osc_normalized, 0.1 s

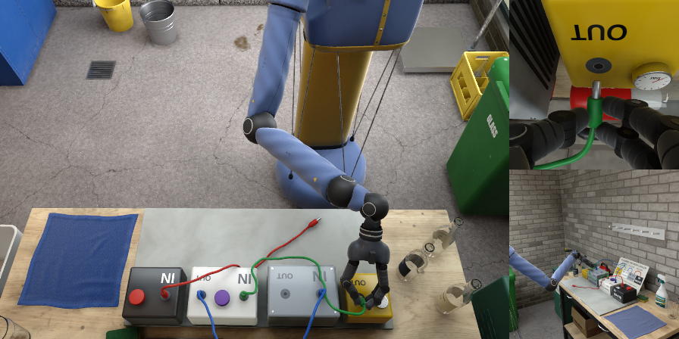R 1041 -102 156, 75 -8 -66, 11 99 0, 8, tips 0 -16 176, 15 16 178, -15 12 178. Base. Camera 1317 -384 1283, -53 -1 -85, 2 100 -2

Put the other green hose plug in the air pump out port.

[-0.013, -0.001, 0.000, -0.015, -0.104, -0.004, 1.00, 0.000, 0.019, -0.013, 0.000, -0.012, -0.006, 0.000, -0.009, -0.003, 0.000, 0.000, 0.000]
